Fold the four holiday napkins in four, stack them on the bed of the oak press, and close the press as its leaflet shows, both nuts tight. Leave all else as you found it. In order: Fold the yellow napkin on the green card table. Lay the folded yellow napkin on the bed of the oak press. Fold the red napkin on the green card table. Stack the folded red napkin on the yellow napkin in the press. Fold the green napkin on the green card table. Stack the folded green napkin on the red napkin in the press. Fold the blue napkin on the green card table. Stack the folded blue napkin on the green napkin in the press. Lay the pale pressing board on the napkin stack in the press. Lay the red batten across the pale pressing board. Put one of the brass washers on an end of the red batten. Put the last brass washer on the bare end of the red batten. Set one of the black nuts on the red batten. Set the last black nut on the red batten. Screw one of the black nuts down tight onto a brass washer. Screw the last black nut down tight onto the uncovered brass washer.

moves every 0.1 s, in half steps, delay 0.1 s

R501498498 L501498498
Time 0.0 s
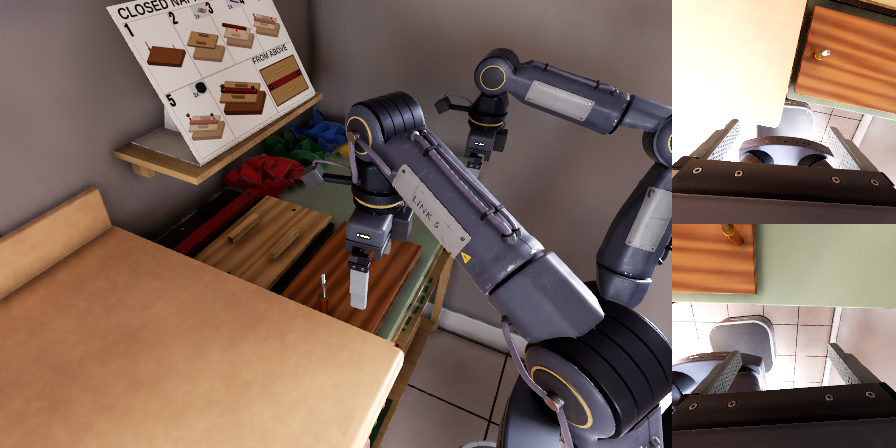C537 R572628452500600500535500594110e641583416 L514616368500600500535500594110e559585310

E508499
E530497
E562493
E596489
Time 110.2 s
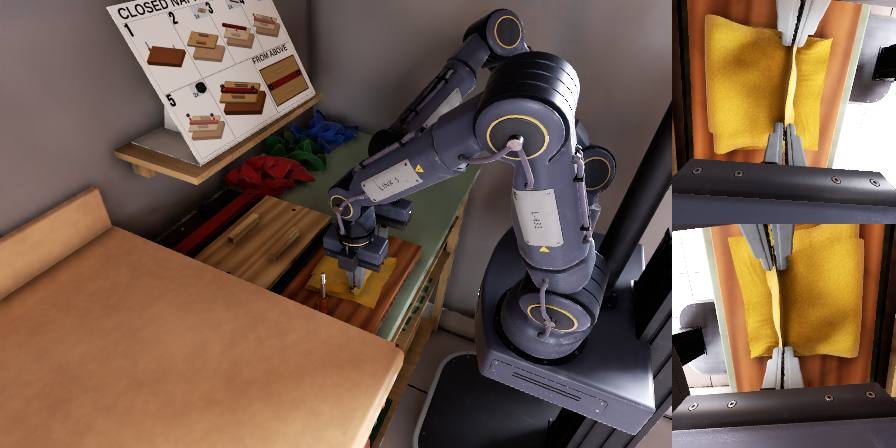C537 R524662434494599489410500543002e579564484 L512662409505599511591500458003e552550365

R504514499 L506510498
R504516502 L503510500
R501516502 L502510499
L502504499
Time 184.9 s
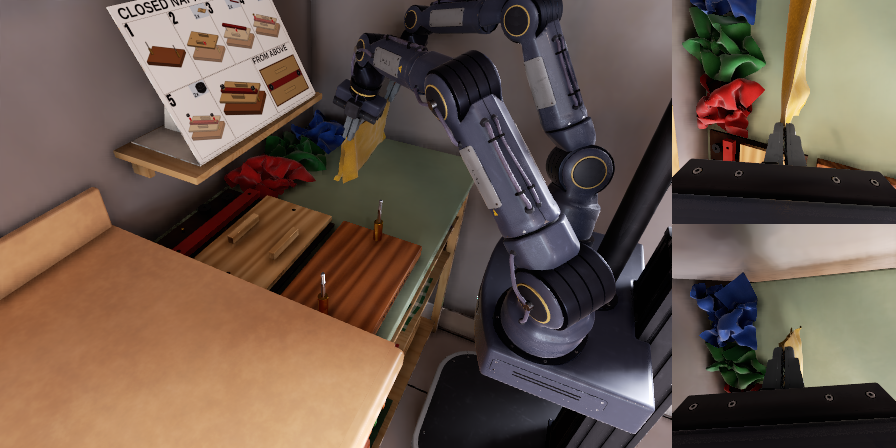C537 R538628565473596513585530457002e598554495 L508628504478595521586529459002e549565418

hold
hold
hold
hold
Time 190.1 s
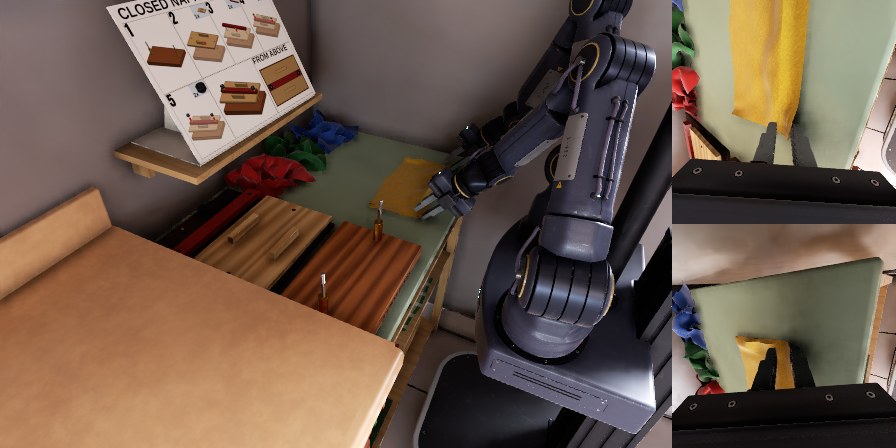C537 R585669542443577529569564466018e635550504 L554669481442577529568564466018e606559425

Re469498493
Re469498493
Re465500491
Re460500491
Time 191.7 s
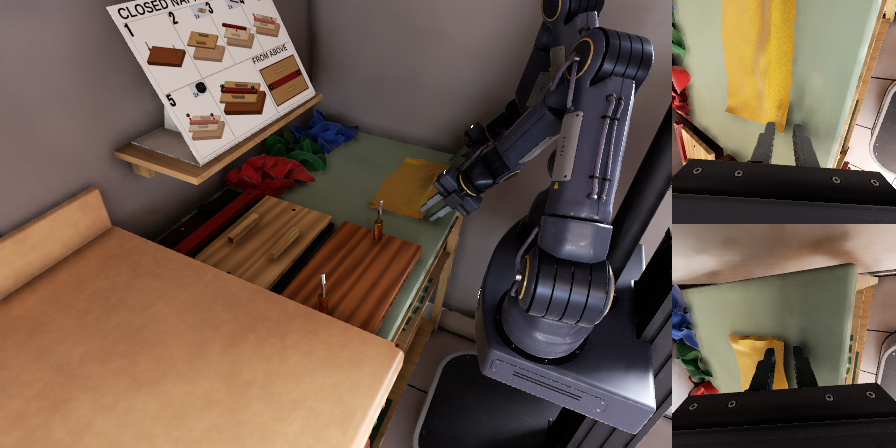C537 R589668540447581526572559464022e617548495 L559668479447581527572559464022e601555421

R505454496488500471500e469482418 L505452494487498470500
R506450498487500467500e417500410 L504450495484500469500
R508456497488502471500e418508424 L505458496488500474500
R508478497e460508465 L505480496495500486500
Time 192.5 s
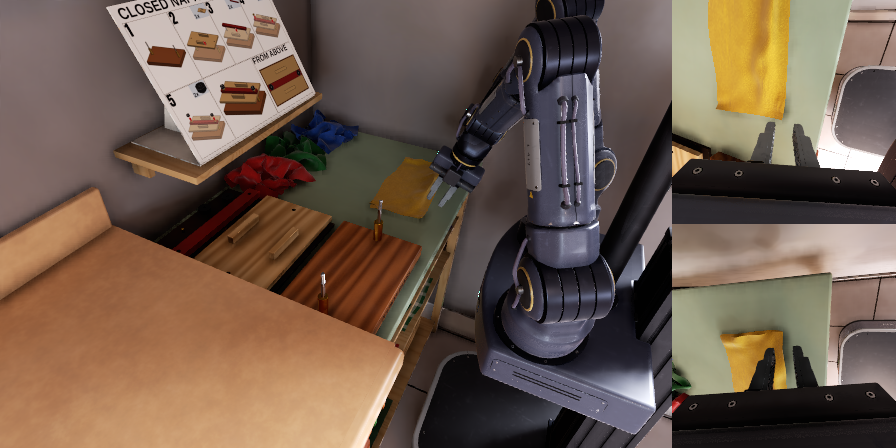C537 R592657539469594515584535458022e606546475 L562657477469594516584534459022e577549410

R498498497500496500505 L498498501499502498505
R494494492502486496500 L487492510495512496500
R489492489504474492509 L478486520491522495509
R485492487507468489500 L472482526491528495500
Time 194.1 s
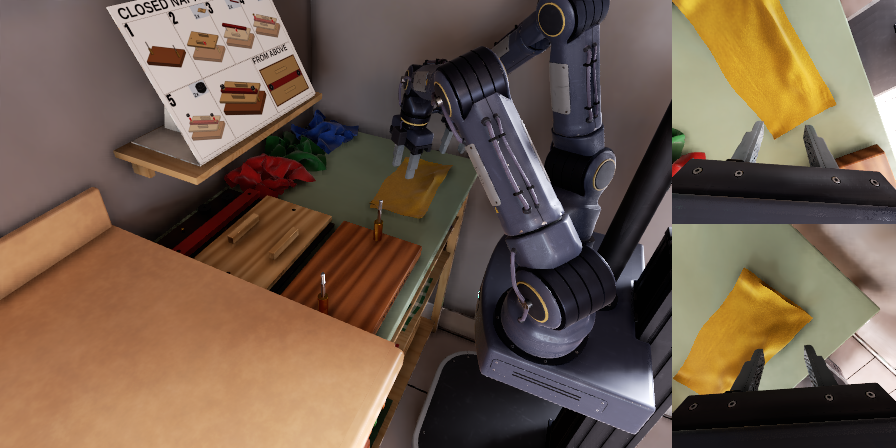C537 R581653531482598508593514535050e605546466 L543648497492600503542506410050e552565420

R482512473506468498500 L500520536498534494500
R481512472506468498500 L500520536498536494500
R481510472506468498500 L500518536498534494500
R481510472506468498500 L500518536498534494500
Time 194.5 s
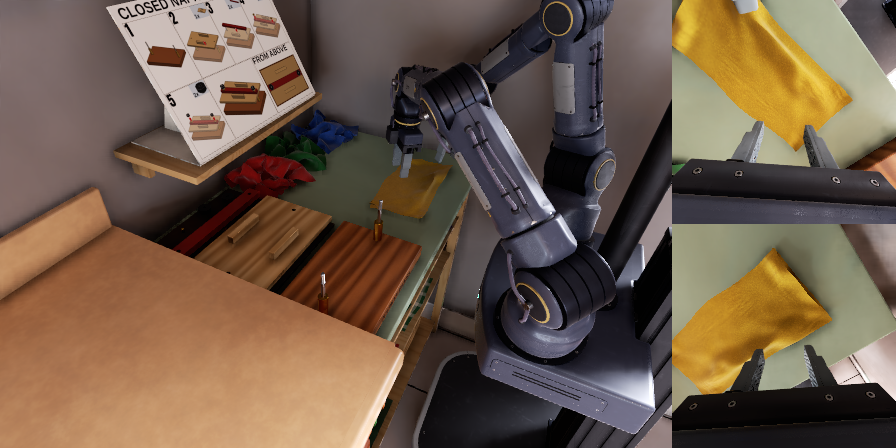C537 R577655526482598508582510556050e606545466 L542652505498600502519503402050e549573428

R481512472506468498500 L500518536498534494500
R481512472506468498500 L500520536499534493500
R484512472506468498500 L501520534499534493500
R482510473506468498500 L500518533498534494500
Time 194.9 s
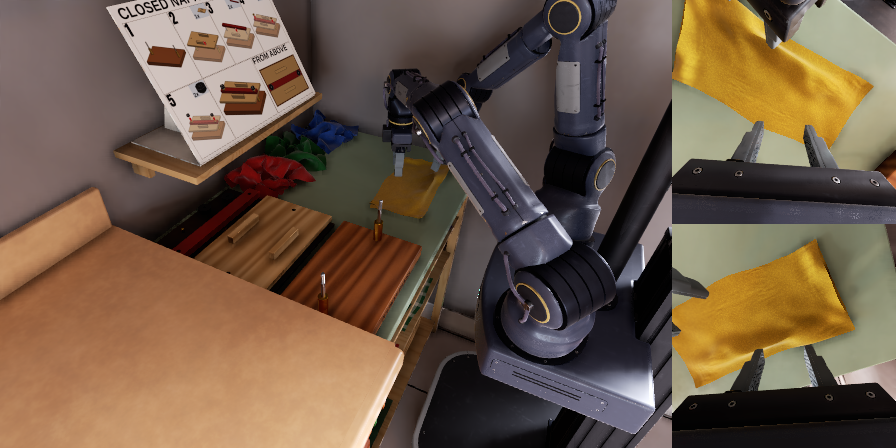C537 R572658520482598509566506575050e607545466 L542656513503600500493500400050e548584436

R481512472506468498500 L500518536498534494500
R482512473505470496500 L499518534498534494500
R483510475505472496500 L499518531498532494500
R489506483504480499500 L499510518498520497500
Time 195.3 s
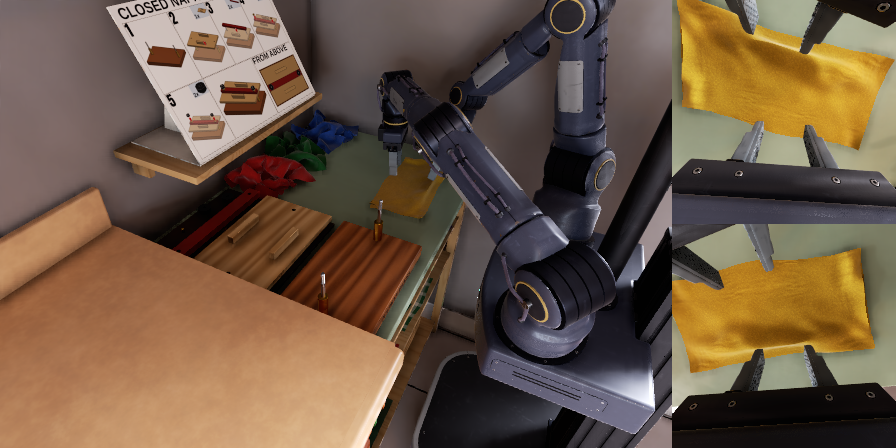C537 R568661515482598508547501588050e607545466 L542661520508600497469499405050e552598445

L499504506500508500500
hold
hold
R500512497e483506501 L502510496
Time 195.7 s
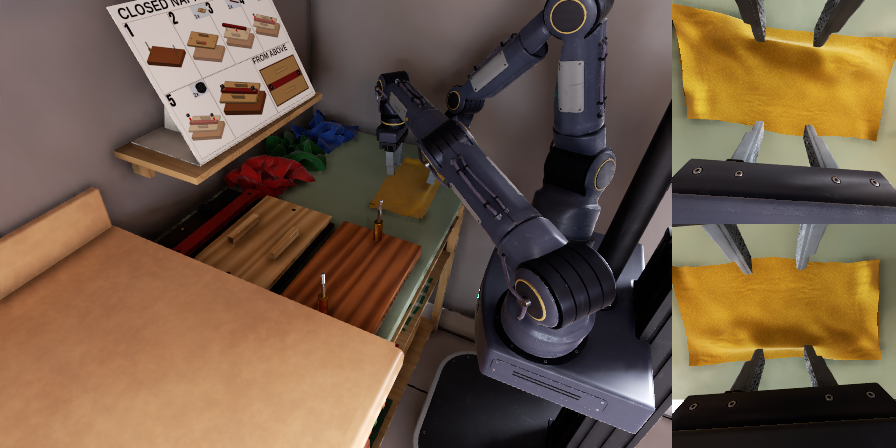C537 R567662513482598509539499592050e607545466 L542662523509599495460499408050e557607450

R502524496e475510510 L502524496
R503530498e476510521 L502530496
R503528498500502500500e480508526 L503528498
R502522499e485508519 L505520496
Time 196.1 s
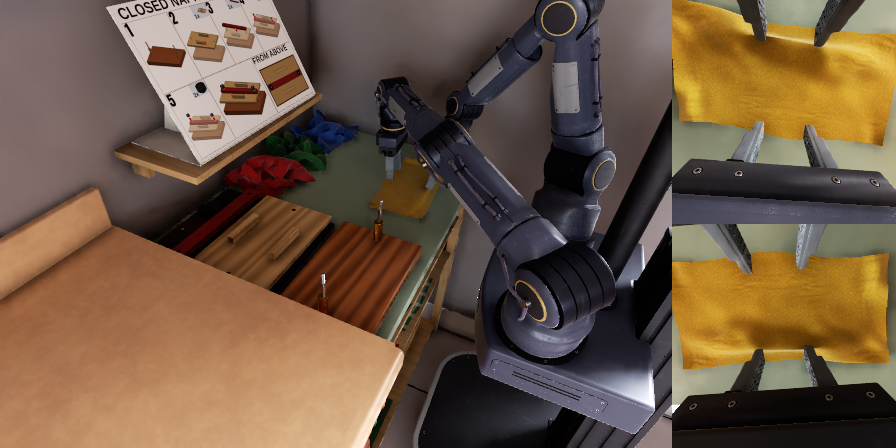C537 R567667513482598508539499592050e603546469 L542667523509599495460499408050e555606449

R500516497e488506514 L502516496
R500510497e490506510 L500512497502498499500
R500508497e492504509 L500508497
Re495504506 L500504497
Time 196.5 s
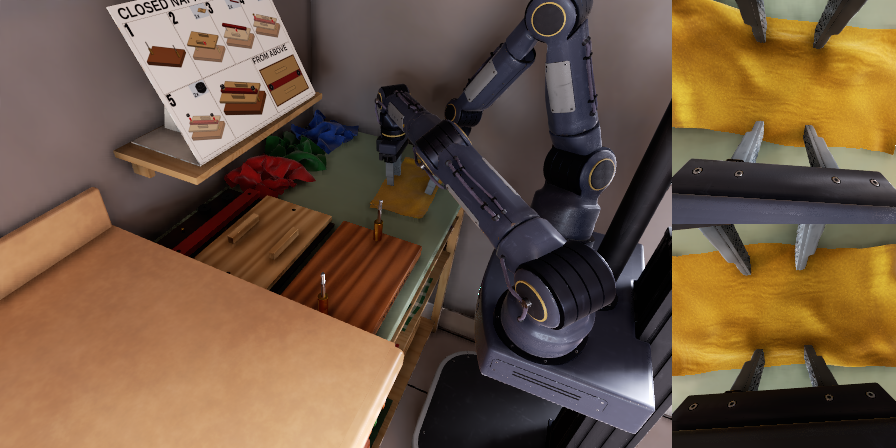C537 R567671513482598509540499592050e601547472 L542671523509599496460499408050e554607449

L500500497
R502502499
hold
R502502499502500499493 L500500497500500500493
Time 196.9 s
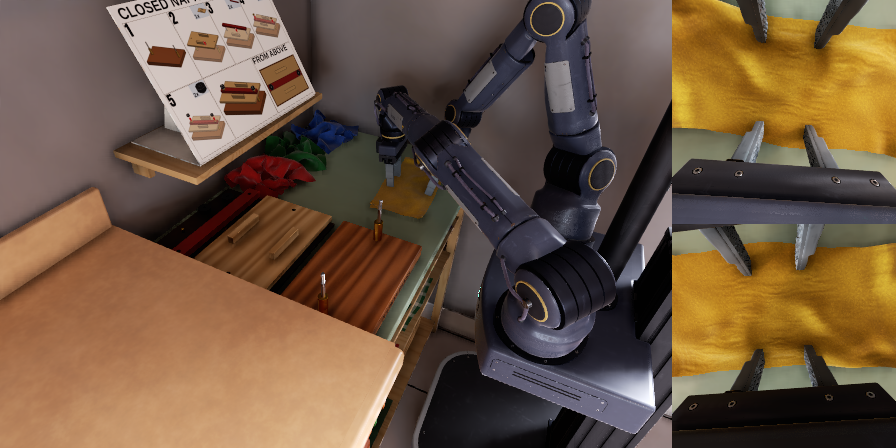C537 R567671513482598508540500592050e601547473 L542671523509599496461500408050e554607449

hold
hold
R502502499500500500504
hold
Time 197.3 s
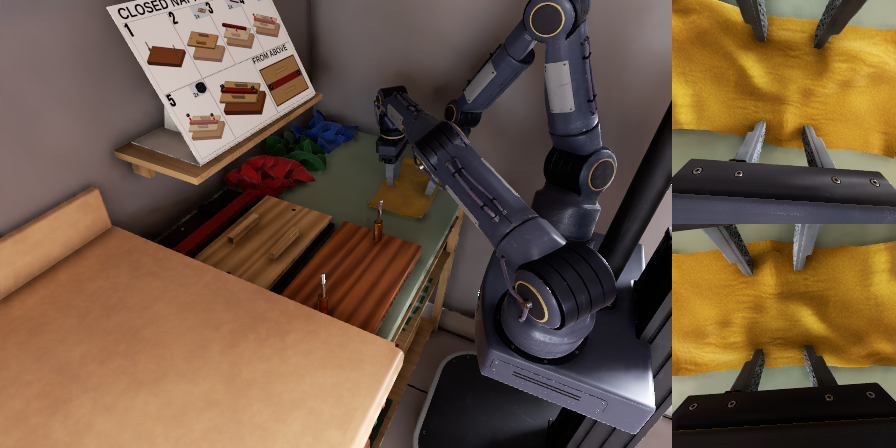C537 R567671513482598508540499592049e600548472 L542671523509599496461500408043e554607449

hold
R500502497502500499493 L500500497500500500493
hold
hold
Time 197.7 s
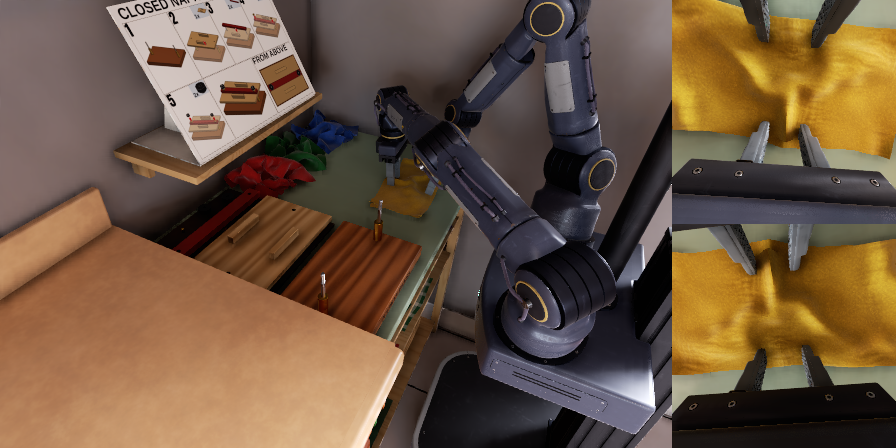C537 R567671513482598508540500592044e601548472 L542671523509599496461500408036e554607449

hold
hold
hold
R502502499502500499493 L503500498500500500494
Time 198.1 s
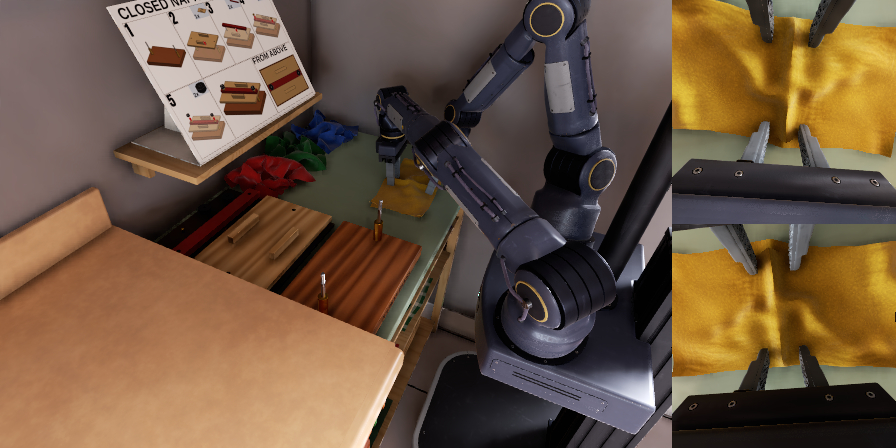C537 R567671513482598508540500592037e600548472 L542671523509599496461500408036e554607449

hold
hold
hold
hold
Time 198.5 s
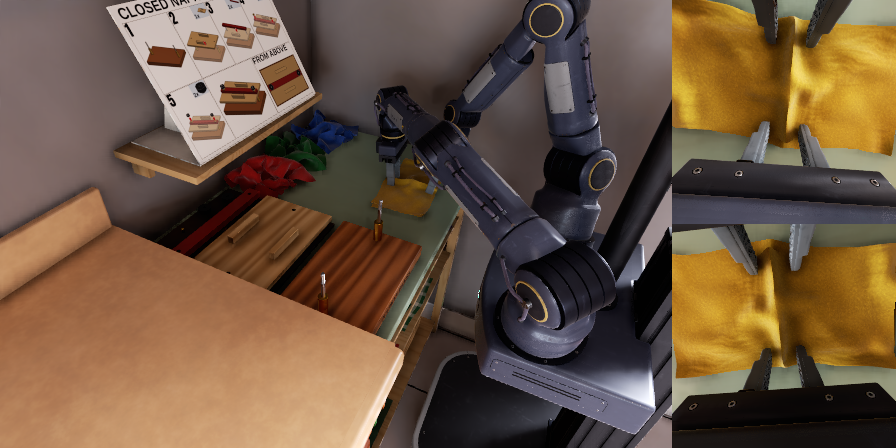C537 R567671512483598508540499592030e600548472 L542671523509599496461500408036e554607449

L500500497
R503502500501500502494 L500500497500500500494
hold
R502502499500500500494
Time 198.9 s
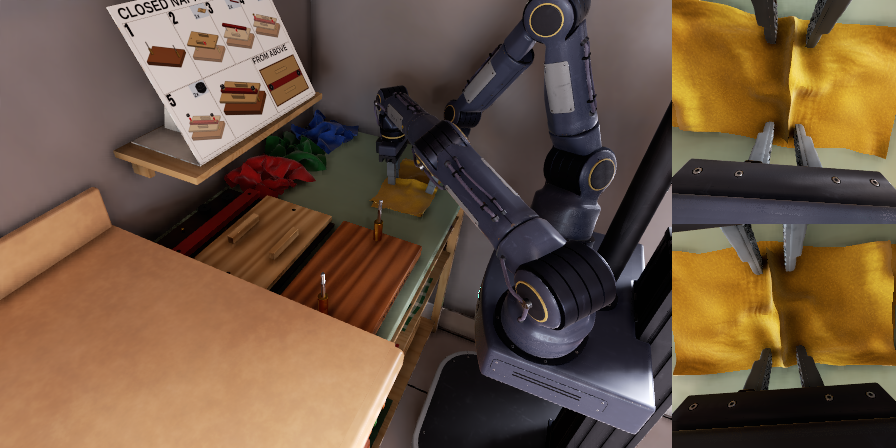C537 R567671513482598508540499592030e600548472 L542671523509599496461500408025e554607449

hold
hold
hold
R502502499502500499493 L502500499500500500493
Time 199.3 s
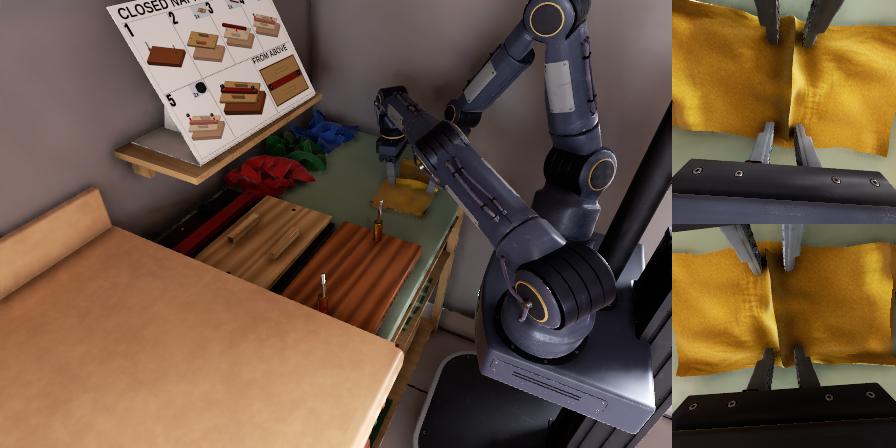C537 R567671513482598508540500592025e601548472 L542671523509599496461500408025e554607449

hold
R502502499500500500493
L500500497500500500504
hold
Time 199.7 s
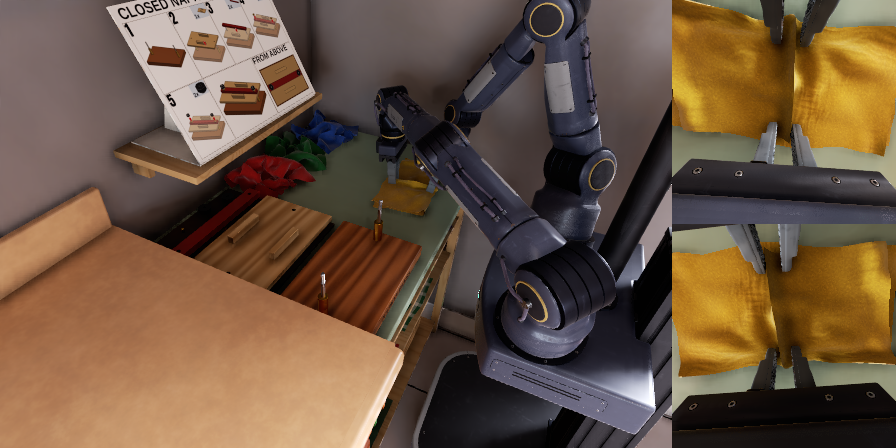C537 R567671513482598508540499592018e600548472 L542671523509599496461500408018e554607449

hold
R502502499500500500493 L500500497500500500493
hold
hold
R500502497502500499504 L500500497500500500504
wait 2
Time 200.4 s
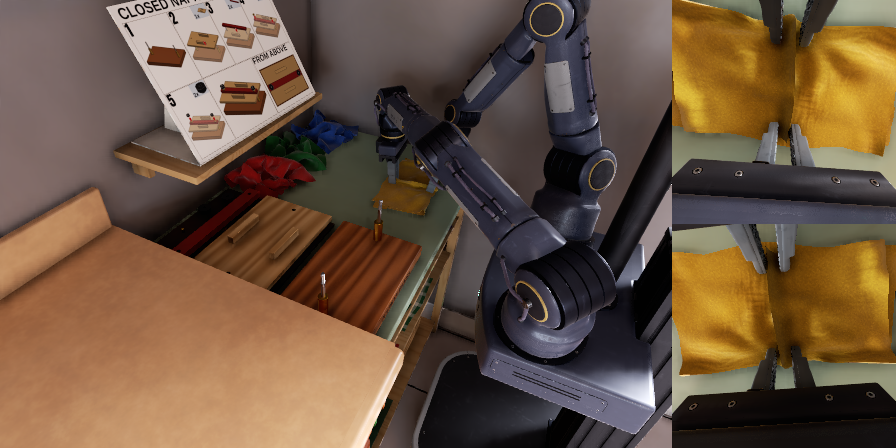C537 R567671513483598508540499592018e600548472 L542671523510599496461500408012e554607449

hold
hold
R502502499500500500492 L502500499501500502495
R502502499500500500495
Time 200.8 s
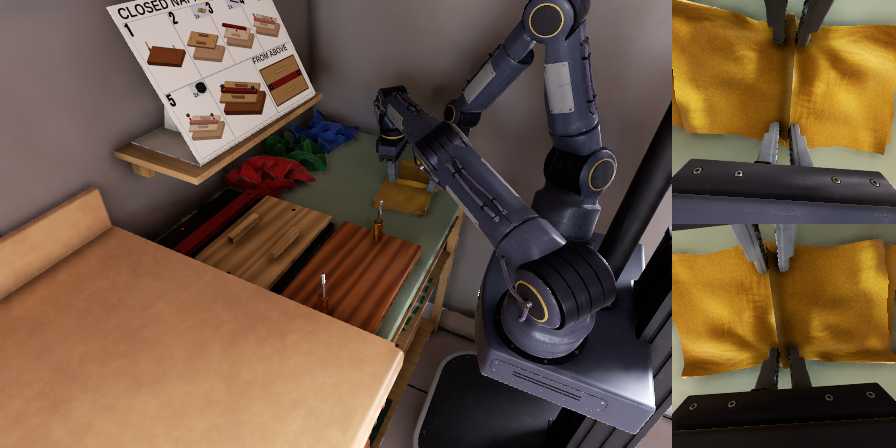C537 R567671513483598509540499592013e600548472 L542671523510599496461500408012e554607449

R502502499500500500495
L500500497500500500504
hold
hold
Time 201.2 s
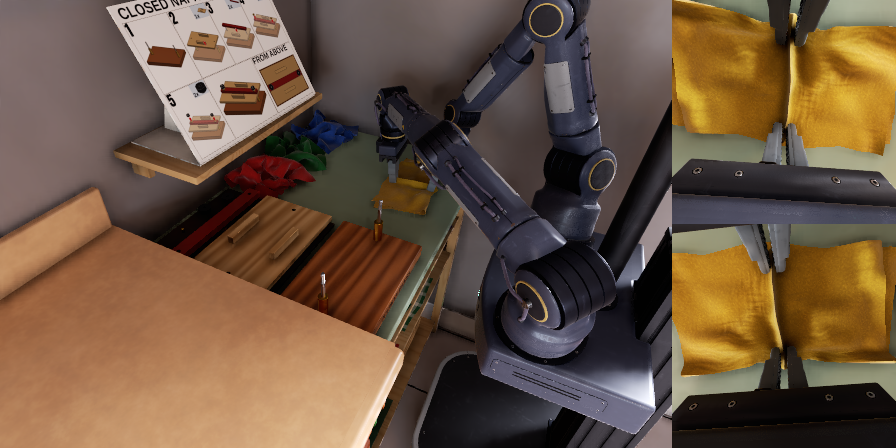C537 R567671513483598508540499592006e600548472 L542671523509600496461500408005e554607449

R502502496500500500495 L502500499500500500495
hold
hold
hold
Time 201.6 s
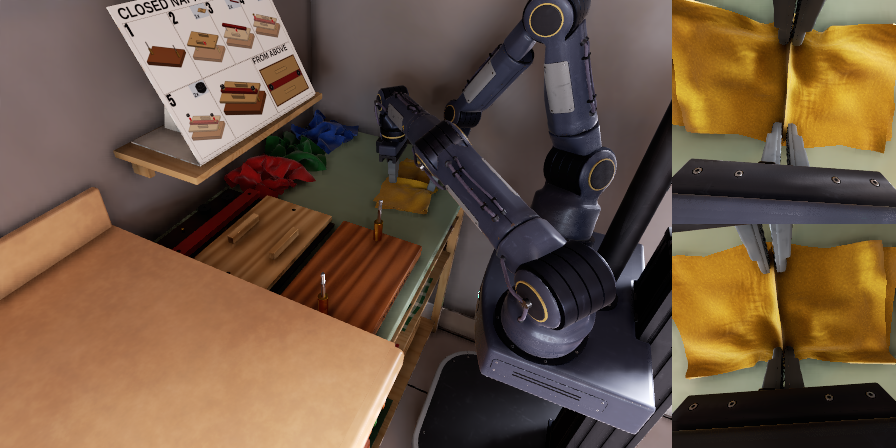C537 R567671513483598509540499592002e600548472 L542671523509600496461499408006e554607449

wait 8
L500500497500500500510
hold
hold
hold
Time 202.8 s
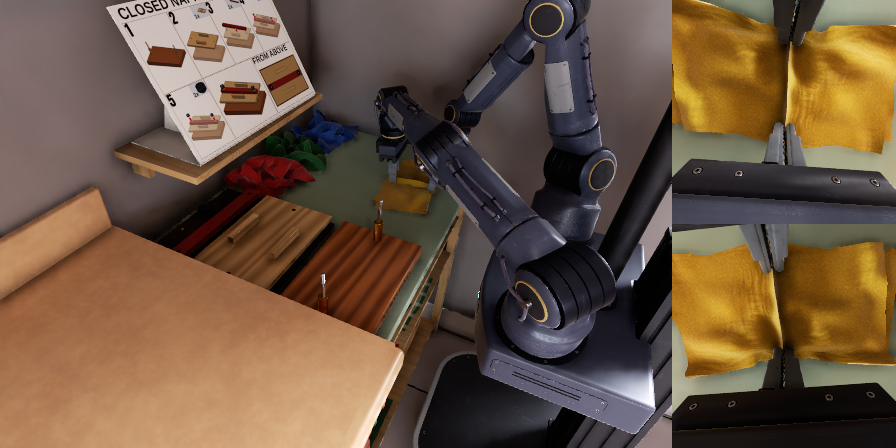C537 R567671513483598509540499592002e600548472 L542671523509600495461499408002e554607449

hold
hold
L502502499502502499507
hold
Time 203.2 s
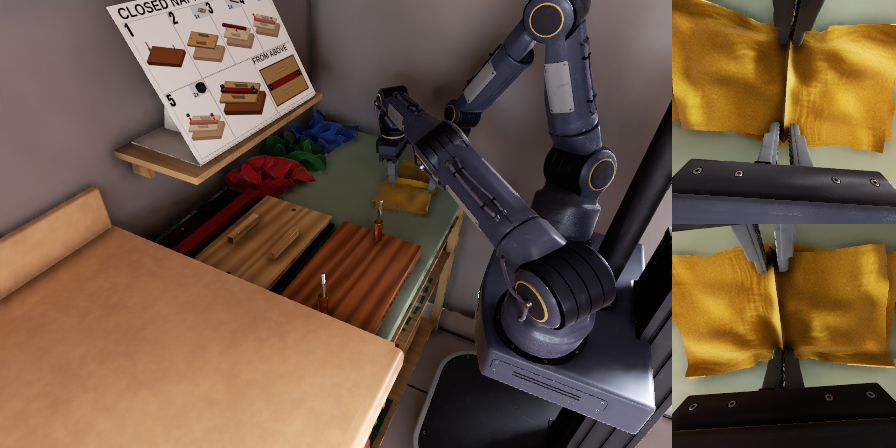C537 R567671513483598509540499592002e600548472 L542671523509600495461499408012e554607449

L503500498500500500500
hold
L502502499500500500507
L500500497
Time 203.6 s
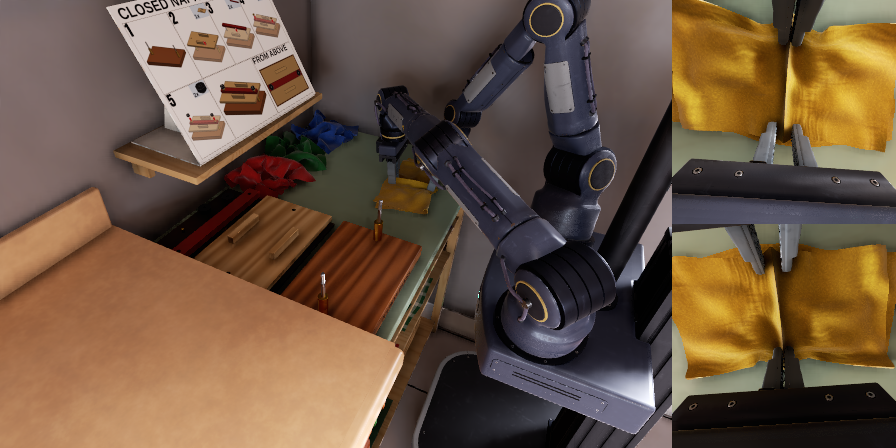C537 R567671513483598509540499592002e600548472 L542671523509599496461499408019e554607449

hold
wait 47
L500500497500500500506
hold
hold
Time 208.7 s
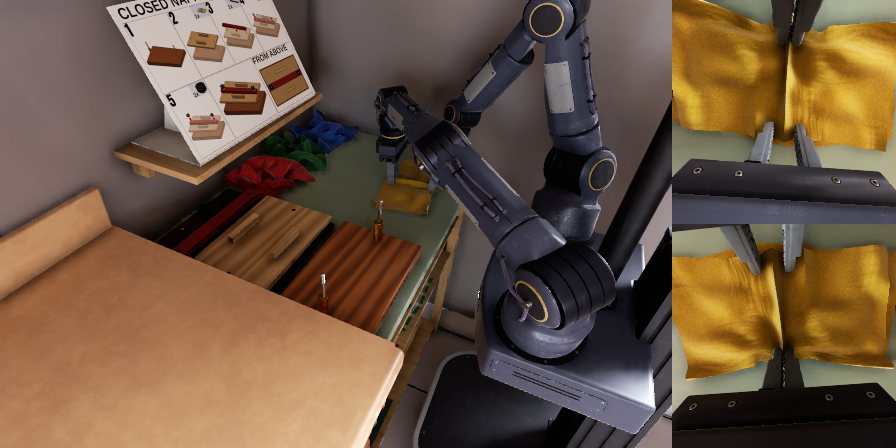C537 R567671513483598509540499592002e600548472 L542671523509599496460500408026e554607449

hold
hold
hold
L502500499500500500507
hold
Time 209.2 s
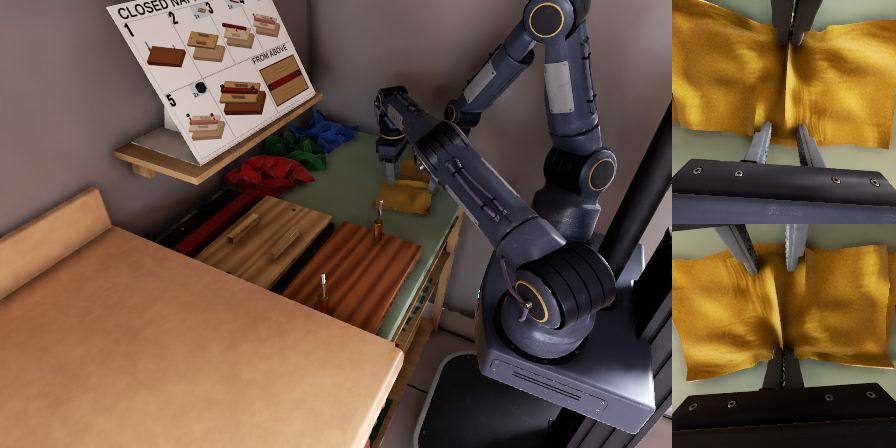C537 R567671513483598509540499592002e600548472 L542671523509599496460500408038e554607449

hold
hold
L502500499500500500507
hold
hold
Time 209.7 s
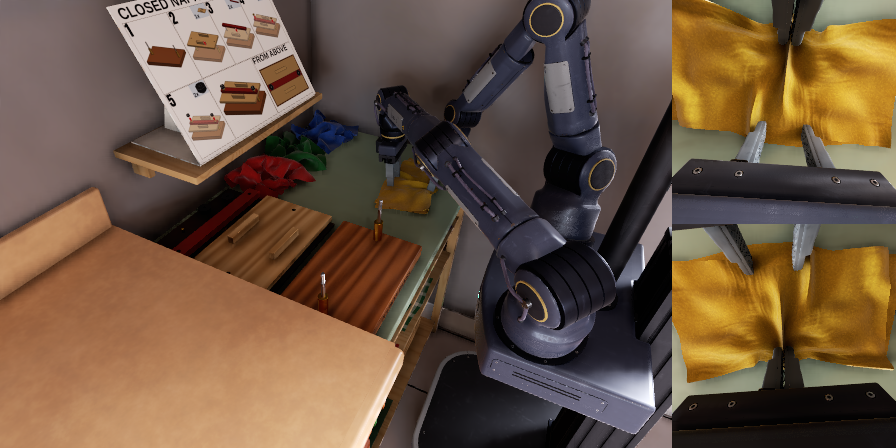C537 R567671513483598509540499592002e600548472 L542671523509599495460500408045e554607449

hold
L500500497500500500507
hold
hold
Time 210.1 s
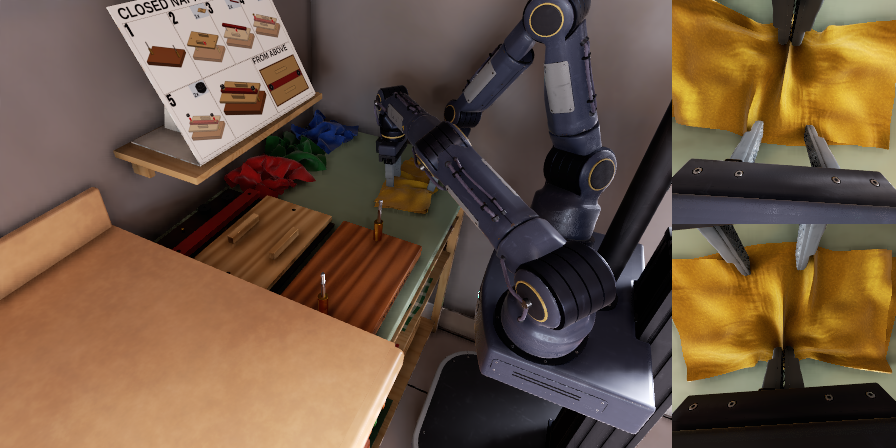C537 R567671513483598509540499592002e600548472 L542671523509599495460499408052e554608449

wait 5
L500498497
L500492497
L502488499
L502486499
L503488498
hold
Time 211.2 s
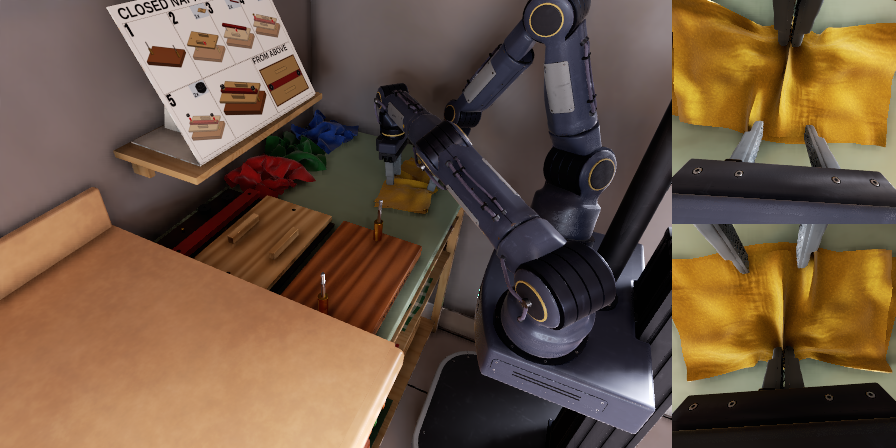C537 R567671513483598508540499592002e600548472 L542670523509599495460499408052e555607449

L500496497
hold
hold
L492502499504502505500
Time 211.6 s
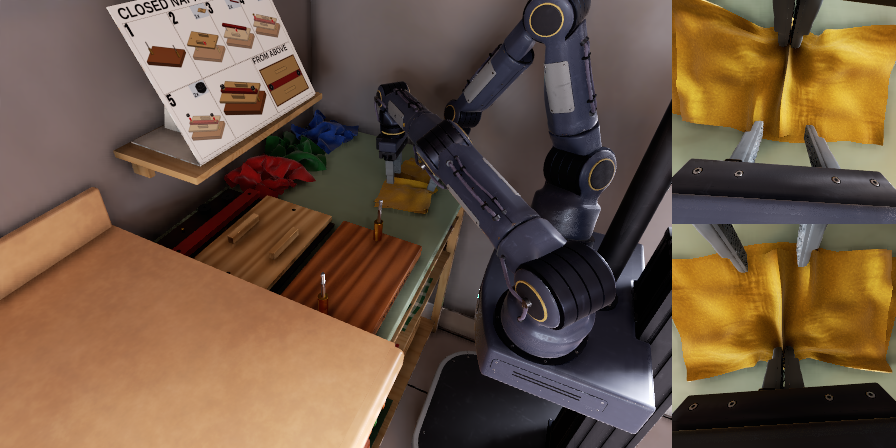C537 R567671513483598508540499592002e600548472 L542669523509599495460499408052e555607449

L484506499506504508500
L487508500
L496510498
L500510500501500502500
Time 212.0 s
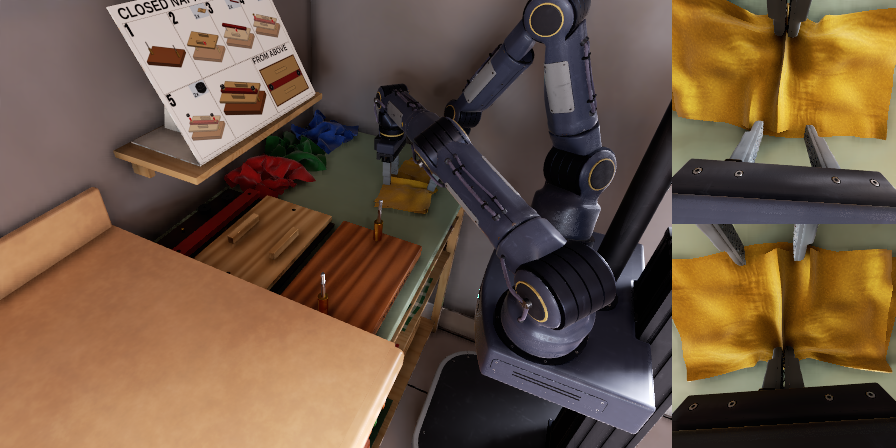C537 R567671513483598509540499592002e600548472 L540670523506600498459500409052e553605448

L502508499
hold
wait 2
L502504496500500500492
hold
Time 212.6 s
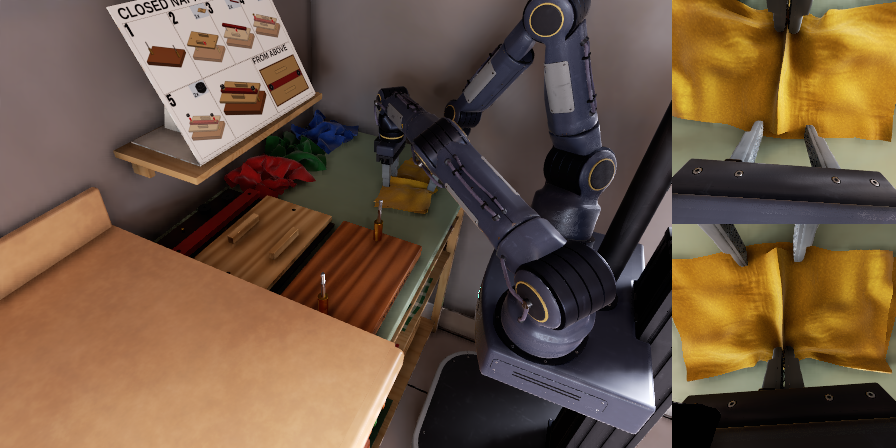C537 R567671513483598509540499592002e600548472 L540672523505600498459500409052e553605448

hold
L502504499
hold
hold
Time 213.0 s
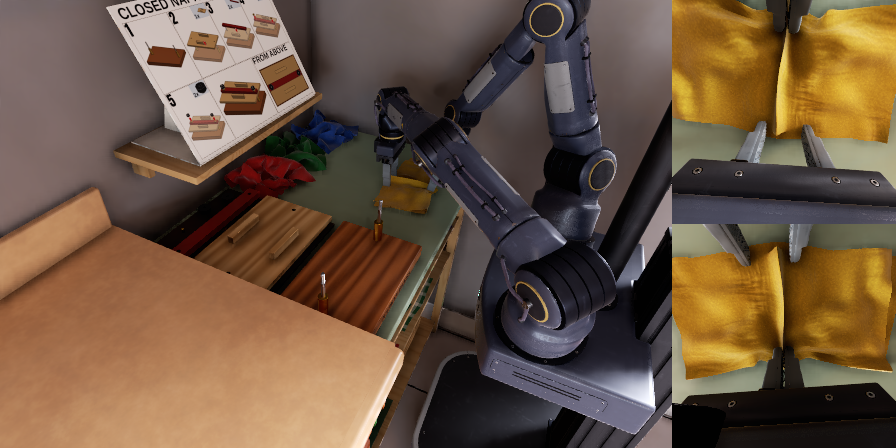C537 R567671513483598509540499592002e600548472 L539672523505600498459500409044e553605448

hold
L503504498500500500494
hold
hold
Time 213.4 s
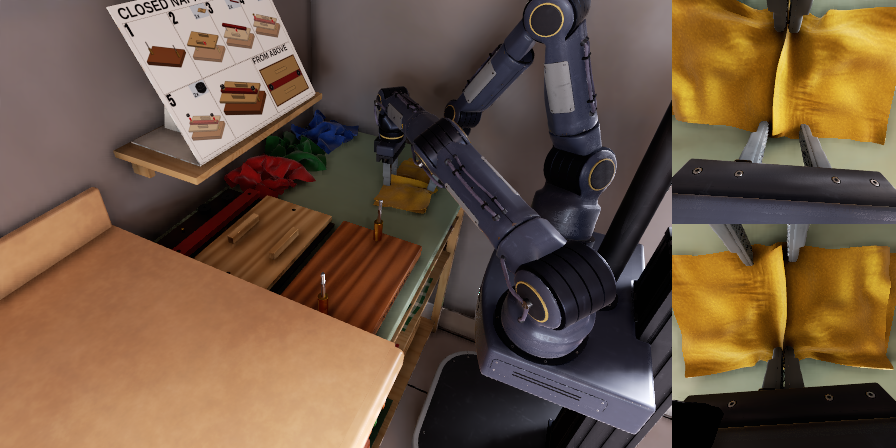C537 R567671513483598509540499592002e600548472 L540672523505600498459500409038e553605448

hold
L502504496499500498493
hold
hold
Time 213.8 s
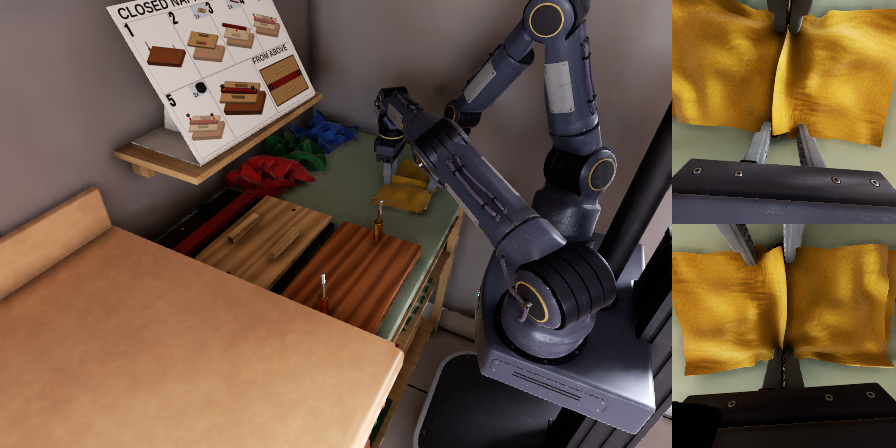C537 R567671513483598509540499592002e600548472 L540672523505600498459500409032e553605448

hold
L502504499500500500493
hold
hold
